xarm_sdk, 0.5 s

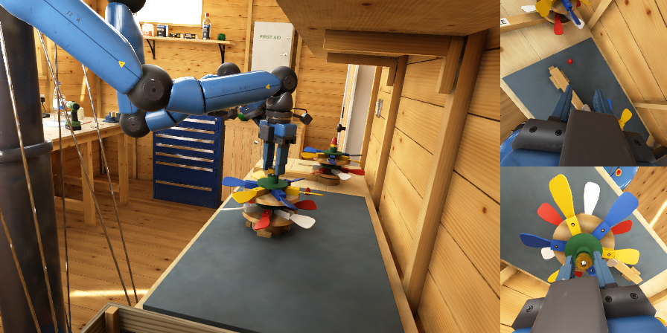R 550 148 191, 0 0 -100, -77 63 0, 38. L 505 370 255, 65 23 -73, 63 -69 34, 41. Base. Camera 660 -696 432, -20 94 -27, 97 22 8
right.set_servo_cartesian([550.0, 148.1, 190.7, -179.8, 0.0, -129.3])
right.set_gripper_position(344)
left.set_servo_cartesian([504.7, 369.9, 254.8, 154.7, -36.4, 58.1])
left.set_gripper_position(368)
base.move(0.0, 0.0, 0.0)

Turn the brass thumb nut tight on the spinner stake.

right.set_servo_cartesian([550.9, 148.9, 190.7, -179.8, 0.0, -117.9])
right.set_gripper_position(363)
left.set_servo_cartesian([505.1, 370.5, 254.6, 154.7, -36.4, 58.1])
